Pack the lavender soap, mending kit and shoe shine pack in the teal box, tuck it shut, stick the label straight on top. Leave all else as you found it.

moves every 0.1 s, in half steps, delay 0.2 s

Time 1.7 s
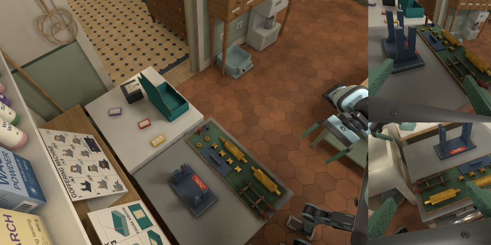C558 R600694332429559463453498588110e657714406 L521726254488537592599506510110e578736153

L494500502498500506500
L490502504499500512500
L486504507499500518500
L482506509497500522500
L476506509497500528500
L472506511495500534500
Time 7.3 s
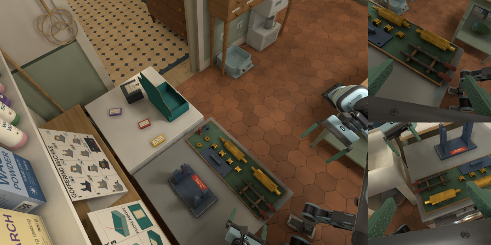C558 R600694332429560462452498588110e657714407 L540733277541557571587500450110e554708171

B496478523
B495474527
B494472530
B493469533
B493467535
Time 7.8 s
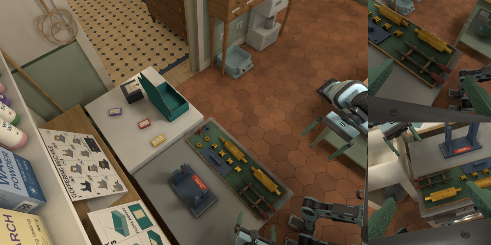C558 R602694335433560456444498583110e653714414 L548733275535557574591500458110e569708171

B493465537
B493464539
B492463540
B492462540
B492462540
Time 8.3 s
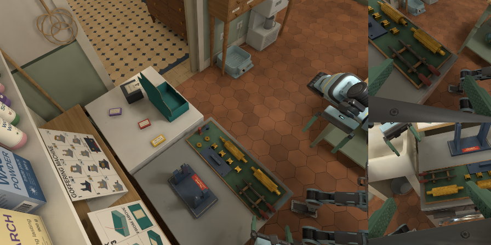C558 R606694340440559447433498574110e645714425 L560733273524557578596500471110e596708173

B493463539
B493464538
B493466537
B493468535
B493470532
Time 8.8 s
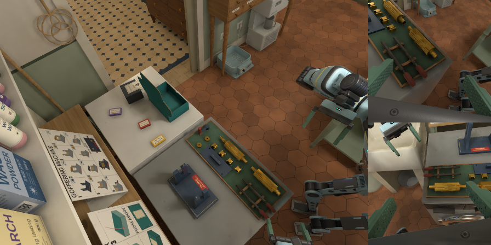C558 R609694347448559438423498563110e635714436 L574733273512557581599500486110e624708179

B494473528
B495476525
B496480522
B496484518
B497488514
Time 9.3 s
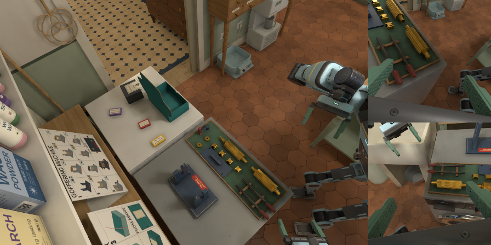C558 R610694351455559433416498554110e625714443 L584733274502557582600500497110e645708187

B498491509
B499495504
hold
B501499501
B502498501
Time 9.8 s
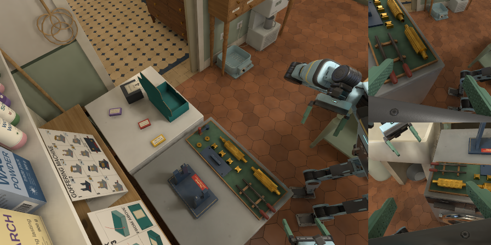C558 R610694353458559431414498551110e622714446 L587733275499557582600500501110e653708190

B502495502
B502493503
B503492503
B504491503
B504490504
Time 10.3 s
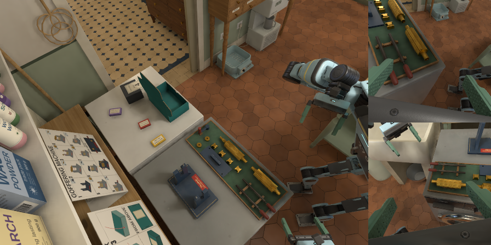C558 R609694354458559431414498551110e620714447 L586733276499557582600500502110e653708192

B505488505
B506486506
B506485506
B506484506
B507483507
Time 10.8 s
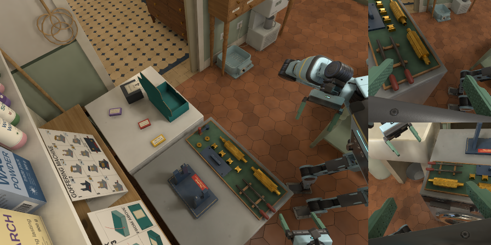C558 R606694359460559430413498549110e615714452 L584733281497557582600500504110e653708197

B508481508
B509479508
B509478508
B509477509
B510476510
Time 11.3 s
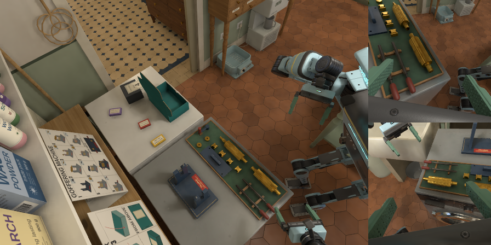C558 R601694367462559429411498546110e608714459 L581733288495557582600500506110e652708206

B511475510
B511474511
B511473511
B512471511
B513470512
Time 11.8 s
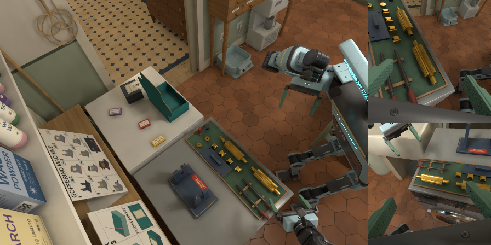C558 R593694376465559428410498543110e597714469 L577733297492557582599500510110e651708217

B513469513
B513469513
B514468513
B514467513
B514466513
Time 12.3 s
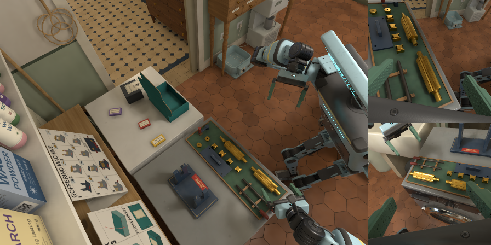C558 R584694388468559426408498539110e583714480 L571733307488557581599500515110e649708232

B515465514
B515464514
B515463515
B516463515
B516463515
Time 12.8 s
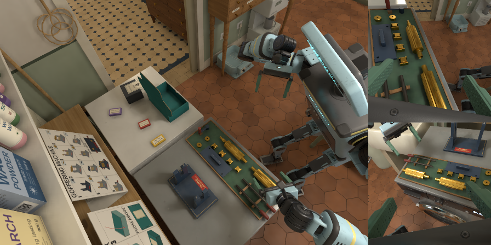C558 R572694400472559425406498534110e567714492 L564733320484557580598500520110e646708248

B516462515
B516461515
B517461516
B517461516
B517460516
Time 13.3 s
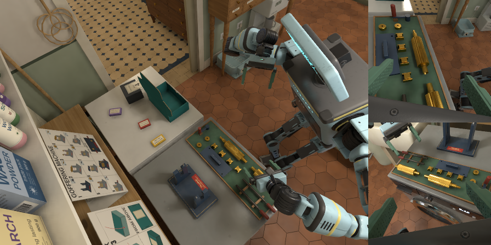C558 R559694413476559423404498528110e548714505 L556733332479557579597500526110e641708265

B517460516
B517460516
B517460516
B517460516
B517460516
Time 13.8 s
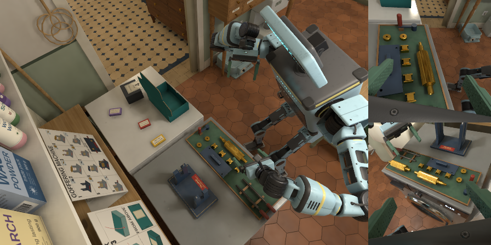C558 R544694426481559422402498522110e528714517 L546733345474557578595500532110e635708283

B517459516
B517459516
B517460516
B517460516
B517460516
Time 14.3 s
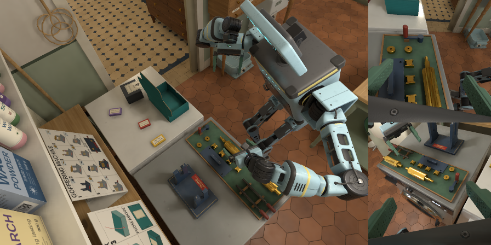C558 R528694438486559421401498516110e506714528 L535733357469557576593500538110e628708301

B517461516
B516461516
B516462515
B516462515
B516462515
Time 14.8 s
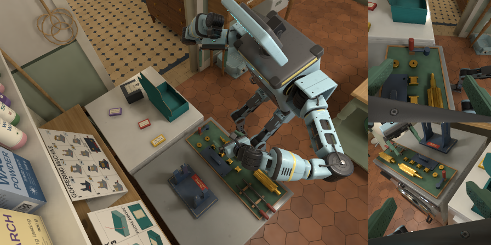C558 R512694449491559420401498510110e485714537 L524733369465557574590500543110e620708319

B516463515
B515464515
B515464514
B515465514
B515466514
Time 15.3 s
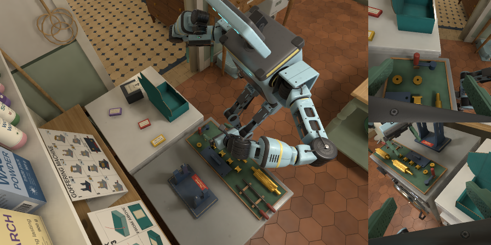C558 R496694458496559420400498504110e464714544 L513733379460557572587500548110e612708334

B514466514
B513467513
B513469512
B513470512
B513470512
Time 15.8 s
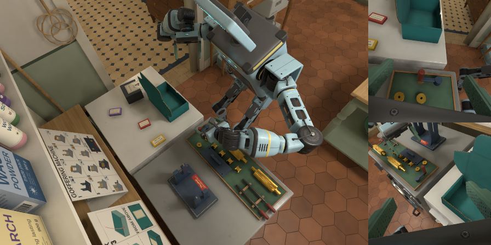C558 R482694466500559420400498499110e444714550 L502733387457557570585500553110e603708348

B512471512
B511472511
B511474510
B511475510
B510476510
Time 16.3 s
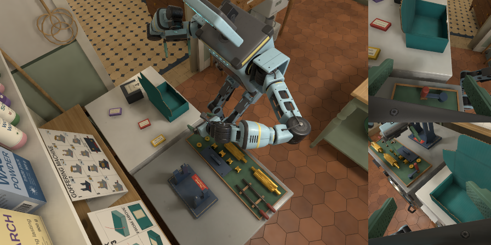C558 R469694472503559420400498494110e428714555 L493733394454557568582500557110e595708360

B509477509
B509478508
B509480508
B508481508
B507482507
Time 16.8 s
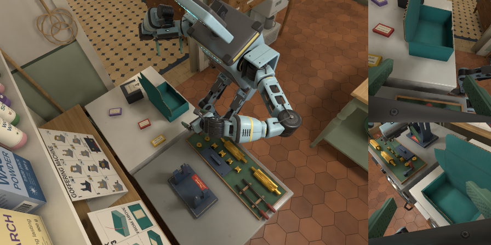C558 R458694476506559420400498491110e414714557 L485733399451557566580500559110e588708369

B507484507
B506485506
B505486505
B505488505
B505490504
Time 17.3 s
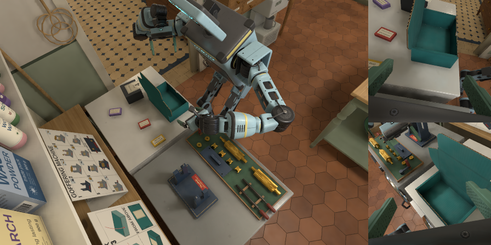C558 R451694479508559420401498488110e404714559 L479733403450557565579500562110e584708375

B504491504
B503492503
B502494502
B502495502
hold
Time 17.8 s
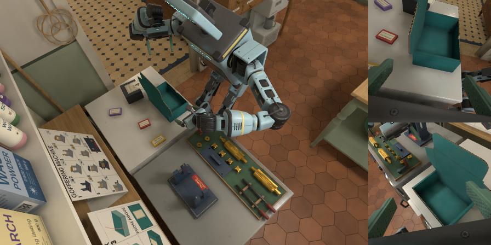C558 R446694480509559420401498487110e398714560 L476733405449557564578500563110e580708379

B501498501
hold
hold
hold
hold
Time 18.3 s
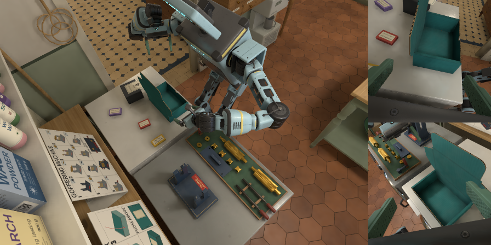C558 R445694480510559420401498487110e396714560 L475733405449557564578500563110e579708380

R466524495500492500500 L467518485492500494500
R430546491498486498500 L437538471485502489500
R414556492498484496500 L420546465483502485500
R416554492498482498500 L422544465481500485500
R419554490498482498500 L428542465481500487500
R426550491498484498500 L428542463481502487500e406490504
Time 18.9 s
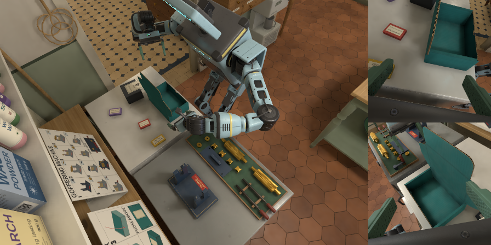C558 R433702479517559421402499478110e399726570 L464740400454566559578499562110e566709378

R454532494 L424542463481502487500
R484512499 L424542463481500485500
L428542463479500485500
L432540465481500487500
L457526480488500493500
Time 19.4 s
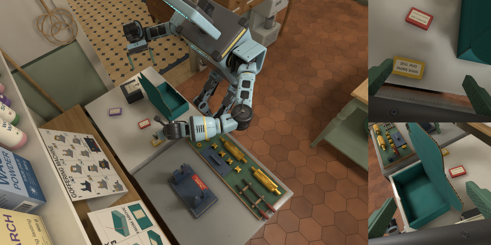C558 R418713478527557423405500468110e402735575 L444752390465581547579499561110e539708380

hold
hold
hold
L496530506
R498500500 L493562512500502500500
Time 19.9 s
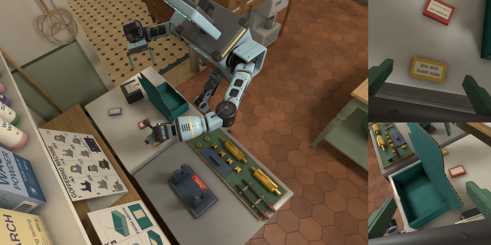C558 R418713478526557422405500468110e402735576 L435757385470587540580500560110e525708384

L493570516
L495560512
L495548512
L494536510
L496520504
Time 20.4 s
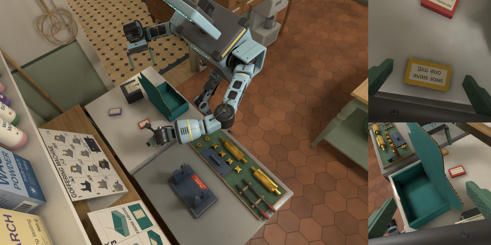C558 R418713478526557422405500468110e402735576 L433771388470587540580500560110e524714385

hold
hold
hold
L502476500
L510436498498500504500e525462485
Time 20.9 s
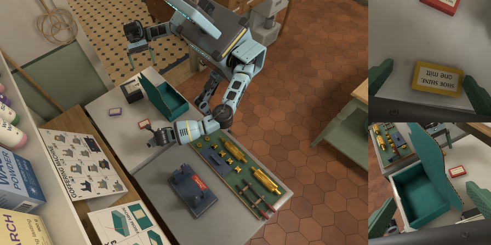C558 R418713478526557422405500468110e402735576 L433774389471586541580498559110e522716386

L526414491504500510500
L540430488513498511500
L530462491510498510500
L510490498
L498500500
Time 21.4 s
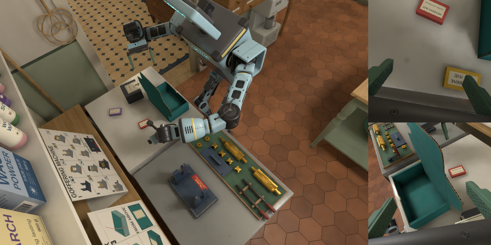C558 R418712478526557422405500468110e402735575 L438759388467583544580500560110e531710382

hold
L506500506
L539500526500502500500
L568506549500504500500
L566524555
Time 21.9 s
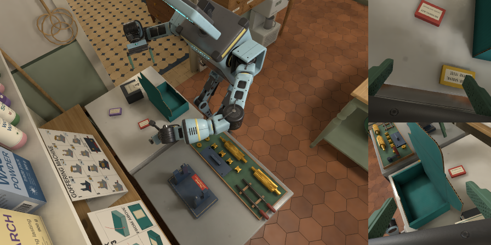C558 R418713478526557422405500468110e402735575 L440758388465582546580500560110e533710381

L544544550
L516560535500502498500e512516499
L495566522
L487554515
L491542512
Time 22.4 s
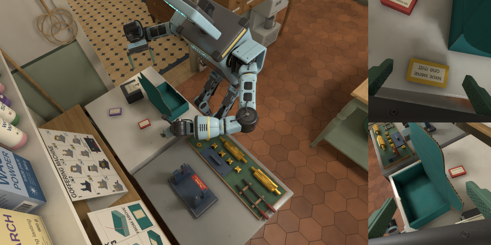C558 R418712478526557422405500468110e402735575 L453767400467582546581500558110e547713378

L496520506
L500508502
hold
hold
L500498500500500500463
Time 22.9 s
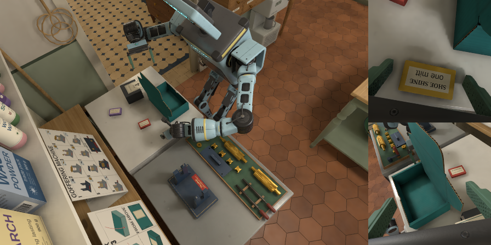C558 R418713478526557422405500468110e402735575 L451776403467582546581500558110e545717379

hold
hold
hold
hold
hold
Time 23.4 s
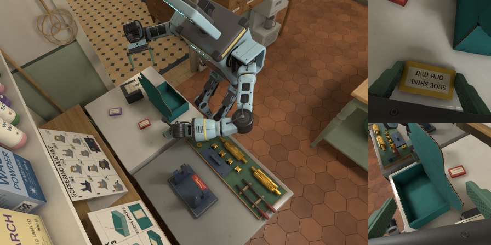C558 R418713478526557422405500468110e402735575 L451776403467582546581500558079e545717379

L500496498500500500493
L506470494500500500504
L512442489500498502500
L522438501500486502500
L533450517502476502500
L537462528502470502500
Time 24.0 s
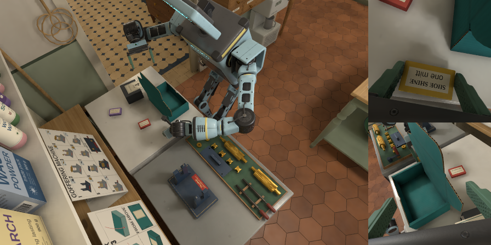C558 R418713478526557422405500468110e402735575 L452769402466582546581501559078e547714379

L537472532502466502500e560474499
L535480532500464502500
L533480533500464502500
L527482533504464502500
L521480531504466502500
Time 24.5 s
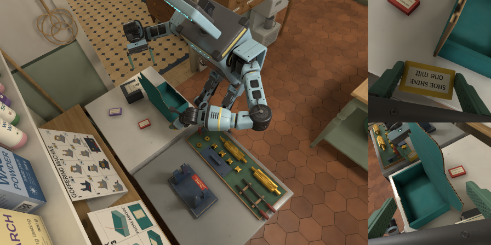C558 R418712478526557422405500468110e402735576 L461759409452581534560502580078e563707378

L513482529504466502500
L505482528504464502500
L497482526506464502500
L491482526506464502500e474488497
L483486527506464502500e460488496
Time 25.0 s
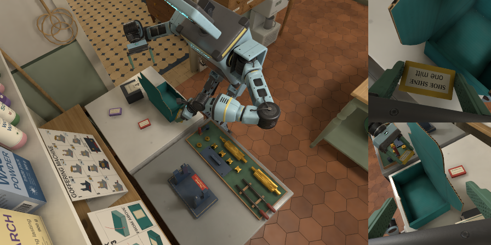C558 R418713478526557422405500468110e402735576 L466754417442579518530501595078e569705378

L477488529506464502500e446492496
L473490531506464500500
L471496533504464500500
L468498537502464500500
L466500540502464498500
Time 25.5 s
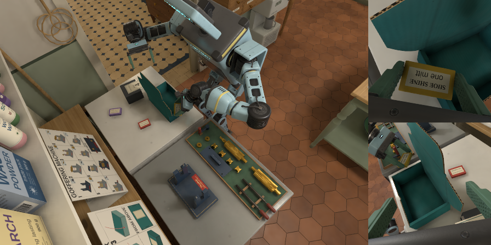C558 R418712478526557422405500468110e402735576 L462750425438578500496496600078e557703378

L462502542502464496500e389488525
L462506544500464494500e384484537
L462508546500464494500
L460510548500464494500
L460508548500466494500
